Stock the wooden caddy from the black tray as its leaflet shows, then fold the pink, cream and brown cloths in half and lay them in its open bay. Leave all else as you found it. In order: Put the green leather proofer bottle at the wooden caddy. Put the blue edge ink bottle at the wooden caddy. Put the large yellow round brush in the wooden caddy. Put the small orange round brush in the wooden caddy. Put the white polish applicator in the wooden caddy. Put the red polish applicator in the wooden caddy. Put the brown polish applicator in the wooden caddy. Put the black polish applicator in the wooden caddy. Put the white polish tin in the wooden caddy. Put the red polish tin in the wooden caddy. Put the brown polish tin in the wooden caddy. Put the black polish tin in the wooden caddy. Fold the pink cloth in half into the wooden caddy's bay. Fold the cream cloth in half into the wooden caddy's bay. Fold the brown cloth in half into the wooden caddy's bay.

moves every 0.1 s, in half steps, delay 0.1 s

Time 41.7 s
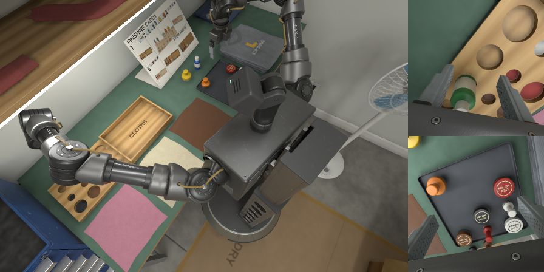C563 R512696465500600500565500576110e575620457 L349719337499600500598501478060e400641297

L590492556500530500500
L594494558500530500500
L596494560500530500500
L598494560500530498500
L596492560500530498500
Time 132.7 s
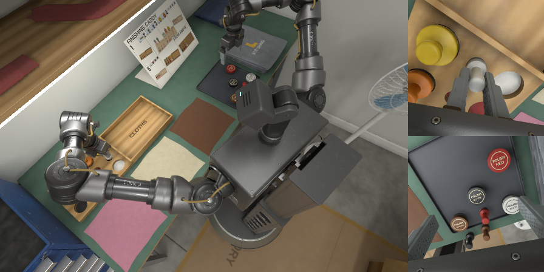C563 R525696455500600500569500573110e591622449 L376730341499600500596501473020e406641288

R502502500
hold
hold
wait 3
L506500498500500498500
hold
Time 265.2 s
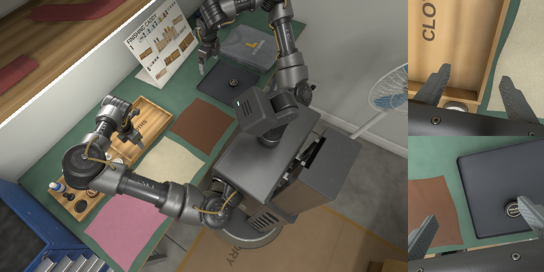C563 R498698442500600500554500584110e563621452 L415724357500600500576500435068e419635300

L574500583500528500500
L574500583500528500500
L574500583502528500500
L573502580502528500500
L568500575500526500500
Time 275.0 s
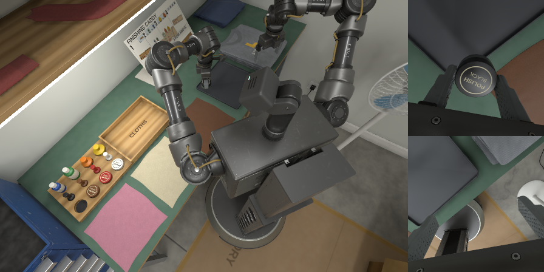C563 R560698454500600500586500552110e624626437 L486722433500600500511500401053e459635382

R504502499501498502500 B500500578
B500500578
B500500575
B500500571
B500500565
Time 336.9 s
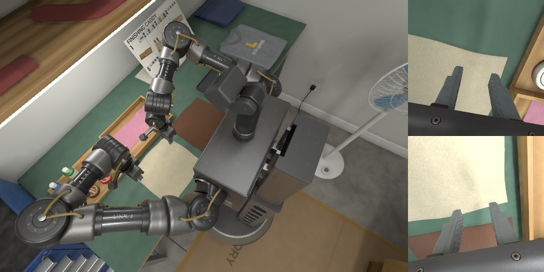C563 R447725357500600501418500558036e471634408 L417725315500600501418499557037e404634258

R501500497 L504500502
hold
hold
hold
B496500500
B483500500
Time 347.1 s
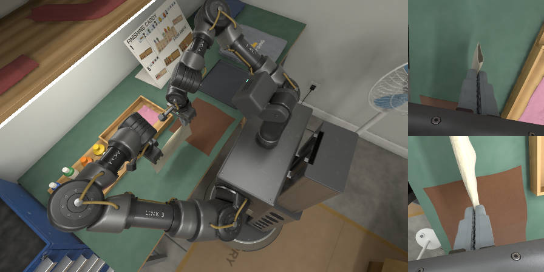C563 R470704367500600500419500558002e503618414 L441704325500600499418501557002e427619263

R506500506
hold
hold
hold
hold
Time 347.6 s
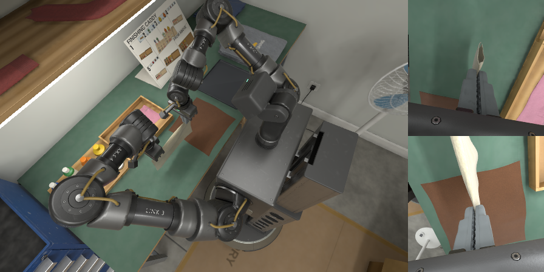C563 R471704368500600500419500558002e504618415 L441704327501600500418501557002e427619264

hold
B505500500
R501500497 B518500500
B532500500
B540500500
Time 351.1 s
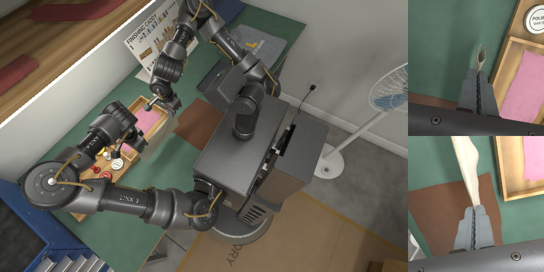C563 R455704377500600500419500558002e490618426 L425704335501600500418501557002e412618275

hold
hold
hold
hold
hold
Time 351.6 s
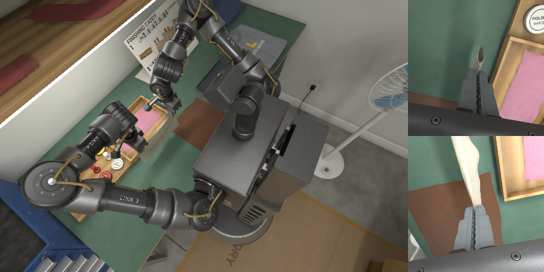C563 R455704377500600500419500558002e490618426 L425704335501600500418501557002e412618275

hold
hold
hold
hold
hold
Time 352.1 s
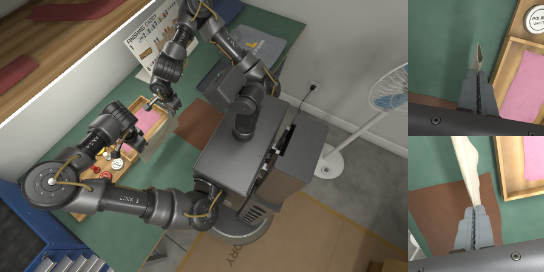C563 R455704377500600500419500558002e490618426 L425704335501600500418501557002e412618275

hold
hold
hold
hold
hold
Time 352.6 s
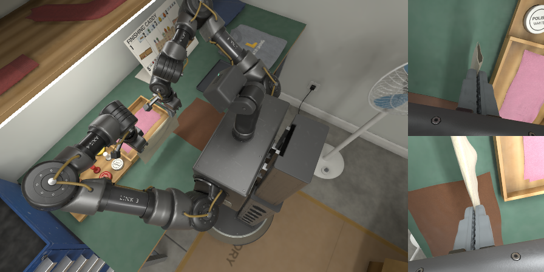C563 R455704377500600500419500558002e490618426 L425704335501600500418501557002e412618275

hold
hold
hold
hold
hold
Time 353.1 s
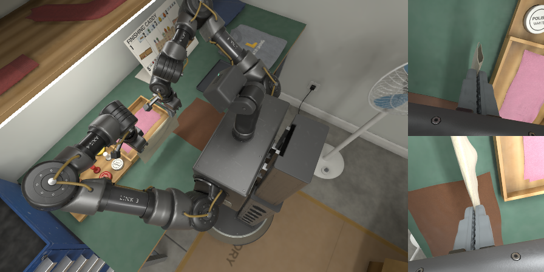C563 R455704377500600500419500558002e490618426 L425704335501600500418501557002e412618275

hold
R498504501 L498504501
R495508503 L495506503501502502500
R491510508 L490510506
R488512510 L488512510
R483516514 L484516512
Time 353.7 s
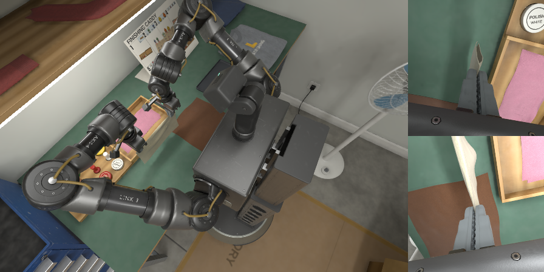C563 R453706379500600500419500558002e489620427 L423706337500600500419500558002e411619277

R479520516 L479518516
R476522518 L476520518
R474522519 L474522519
R474522519 L474522519
R474522519499498503500 L472522520
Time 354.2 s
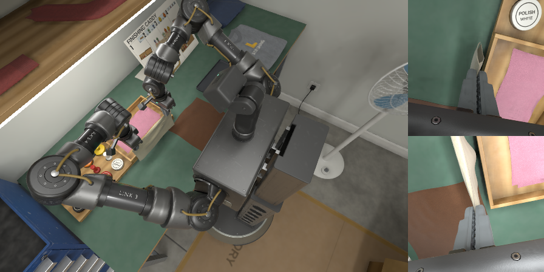C563 R446711383500600500419500558002e486624428 L416711341500600500419500558002e409623281

R474522519 L472522520
R472522520500500500500 L472522520
R472520520 L472522520
R472522520 L472522520
R472520520 L472522520
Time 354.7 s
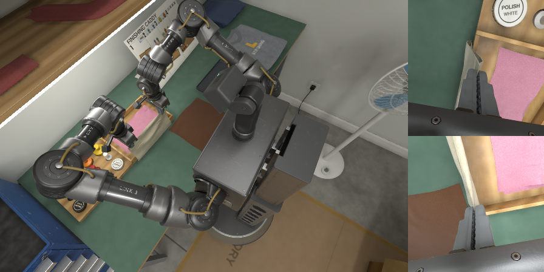C563 R438716388500600500418500558002e484628429 L409716347500600500419500558002e407628286

R472522520 L472520520e497518533
R472522520 L472520520e499516532
R472522520 L472520520
R472520520 L472522520
R472522520 L472522520
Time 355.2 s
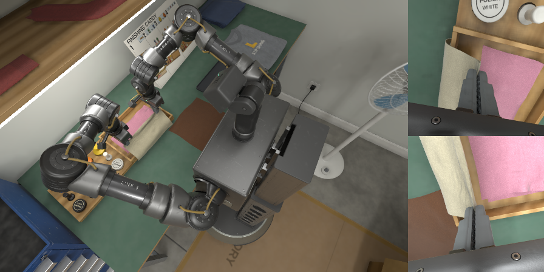C563 R431721394500600500418500558002e481632428 L401721352500600500419500558002e407631292

R474522522e484520489 L472522520
R475522521e482518487 L472522520
R474522519 L472522520
R474522519 L474522519
R472524520 L474524519
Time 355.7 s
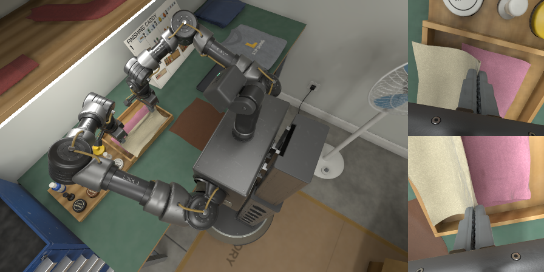C563 R423726399500600500418500558002e478636426 L394726357500600500419500558002e406636298

R472524520 L474524519
R474524519 L474524519
R476524518 L474522519
R477524520 L474524519
R474524519 L474524519
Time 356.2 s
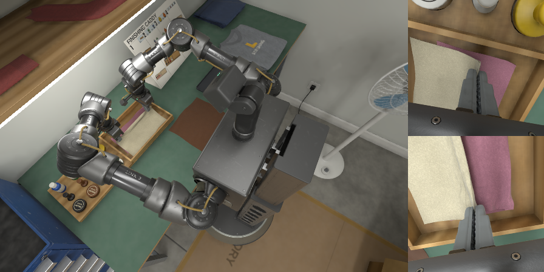C563 R416732404500600500418500558002e474641424 L386732363500600500419500558002e407641305

R476522518 L476522518
R478520517 L479520516
R481516515 L481516515
R486512511 L483512511
R489508509 L488510508
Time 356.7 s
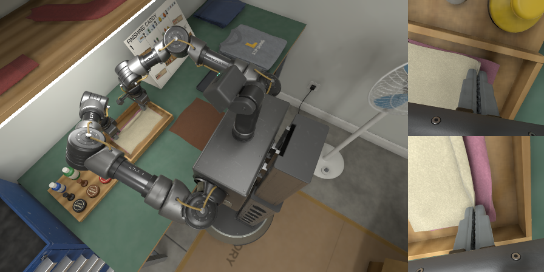C563 R410736409500600500418500558002e471646420 L380736367500600500419500558002e408646312

R495506508 L493506504
R499504503
L502502499
hold
hold
hold
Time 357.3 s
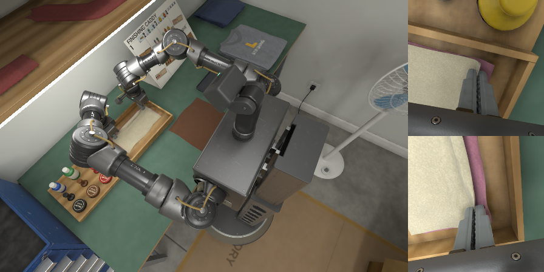C563 R408737410500600500418500558002e470647420 L379737368500600500419500558002e408647313

hold
hold
R507502500 L505502497
hold
R507502500
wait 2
R503502501500500500510 L502500499500498500510
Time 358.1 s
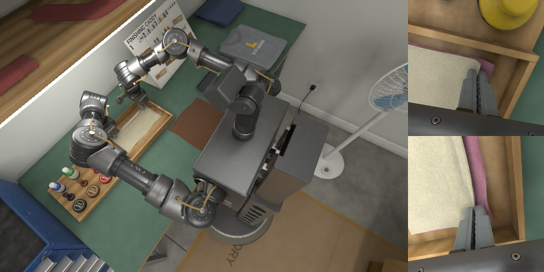C563 R409737410500600500418500558002e470647420 L379737368500600500419500558002e408647313

R499502503500500500518 L500500500500498500518
R498502504 L498502501
R499502503500500500508 L498502501500500500520
R501502502 L498502501
R501502502 L500500500
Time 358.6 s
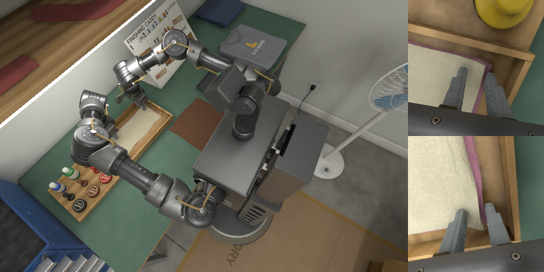C563 R408737411500600500418500558026e470648419 L378737369500600500418500558025e409648315

R501498502 L502498499
R503494501 L501494497
R503486501 L501486497
R503478501 L503478498
R504470500 L505470497
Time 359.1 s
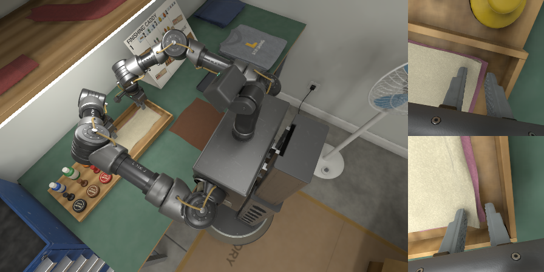C563 R407734411500600500418500558026e470646418 L377734369500600500418500558025e410646315

R506464498 L505464497
R509460496 L508460495
R513460494 L512460492
R516464492 L514462489
R515470490 L514470489e510484505
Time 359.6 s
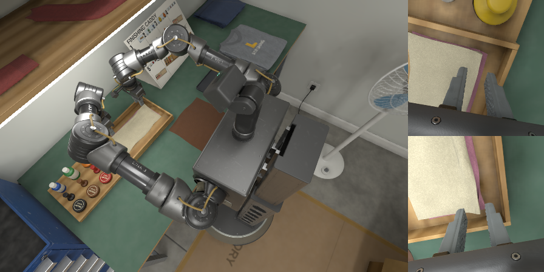C563 R408724411500600500418500558026e472640418 L378724369500600500418500558025e411640313

R512482492 L511484491
hold
hold
hold
hold
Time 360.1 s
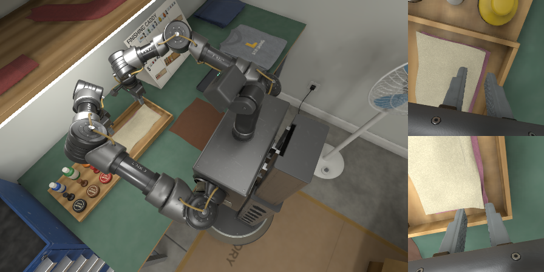C563 R409722410500600500418500558026e473638418 L379722368500600500418500558025e412637312

R515502497 L518500495500500500503
R528504496501498502503e506496510 L533502493500498500500
R544504495501496502500e516492525 L553502490500496500500
R558504494500494500500 L570504486500494500500
R573504491500492500500 L584504482500492500500
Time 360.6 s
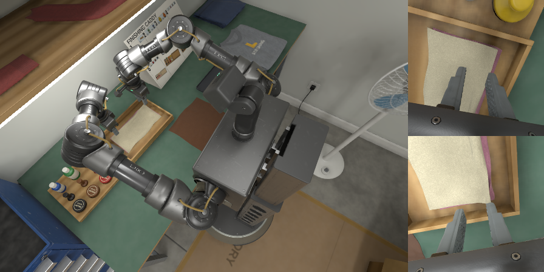C563 R416722409499600500417499556029e477635424 L388722367500600500417500556028e410636308

R584506491500490500500 L599506480500490500500
R595506489500488500500 L614506477500488500503e492500484
R602506489499488498503 L621506477499488498504e496498491
R604506488499488498500 L624506478499488498500e501500502
R604506488499488498500 L624506478499488498500e502504511
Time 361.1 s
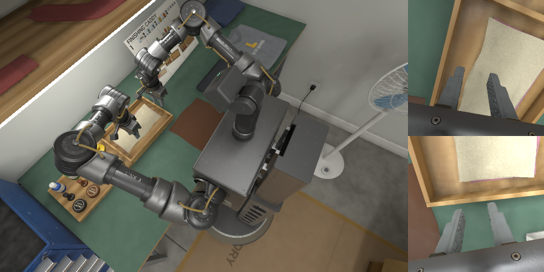C563 R439724407499600500412499548032e489632439 L414723362499600500412499547032e409634302

R598506487499488498500 L619506478499488498500e505504518
R592506488499488498500 L611506481499488498500e508504523
R578506488499490498500 L596506483499490498500e510506527
R566506491499492498504 L580504487499492498503e509506525
R548504493500494500500 L560504490499494498500e507504522
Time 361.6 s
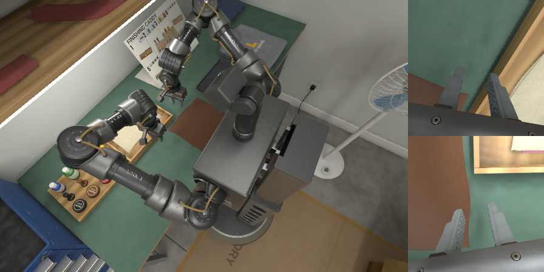C563 R459725405499600500408499539032e498631447 L439724358500600500408500539032e411633307

R536502493502494499500 L545504492500496500500
R521502496 L526502495
L512502497
hold
hold
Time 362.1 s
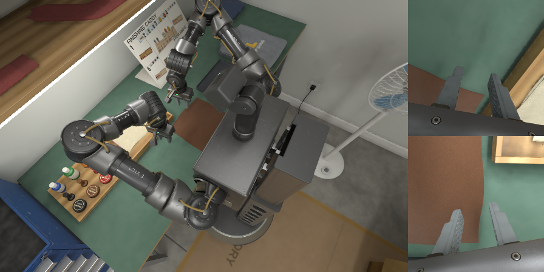C563 R464725404500600501407499537036e500630448 L445725357500600500407500537035e413633310

hold
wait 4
R501500497 L500500500
hold
hold
hold
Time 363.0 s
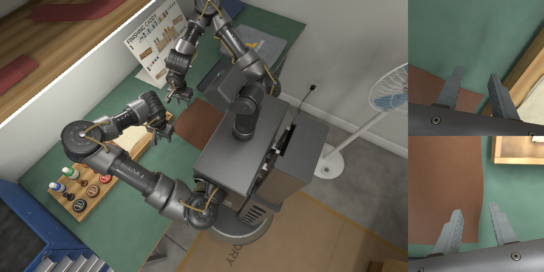C563 R464725404500600500407500537036e499630448 L445724357500600500407500537035e413633310

B499500499
B494500489
B484500472
L509500499500500500500 B475501455
R512498499 B469501445
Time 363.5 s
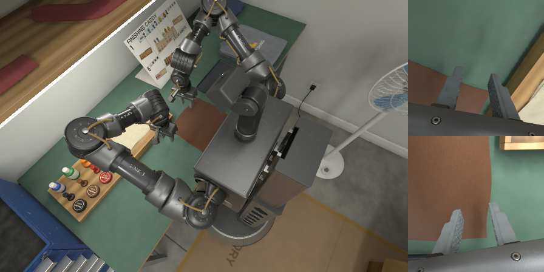C563 R475725406500600501410500544036e515630447 L453725360500600500410500544035e418633316

B467502442
R503502497 L502502499 B471501448
L499502499 B478501462
B487500480
R493510507 L493510507
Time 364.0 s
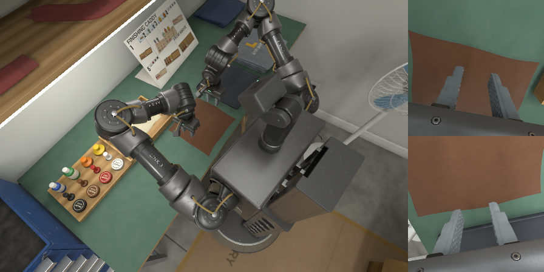C563 R503724406499600501418499558036e547631442 L474723364499600501419499558035e430634328

R492510512 L492510512
hold
R500500497500500500500
hold
hold
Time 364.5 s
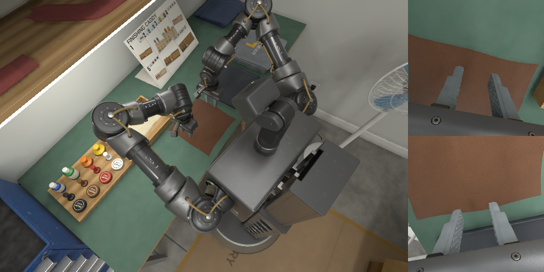C563 R499725406501600501418500558036e549631443 L469725364502600501418501558035e431633329

hold
hold
hold
hold
R497508497 L494508497
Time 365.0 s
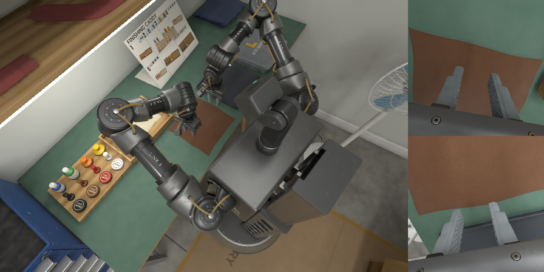C563 R502725407500600500419499558036e550631443 L473724366500600500419500558035e432633330

R503514500 L500514500
R509520503 L509520503
R511524503 L513524501
R508532500 L508532500
R501538499 L499538499
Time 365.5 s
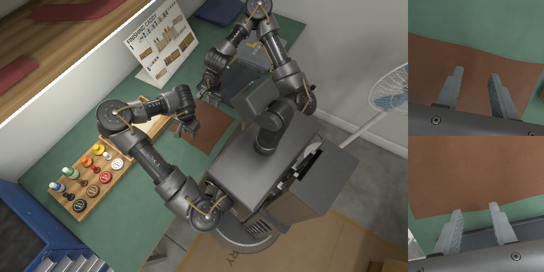C563 R502730407500600500419500558036e548635445 L473729365500600500419500558035e432637332

R499542499 L496542499
R500542500 L497542500
R504538501 L503536500
R506530500500500500500 L503530500
R504524498 L501524499
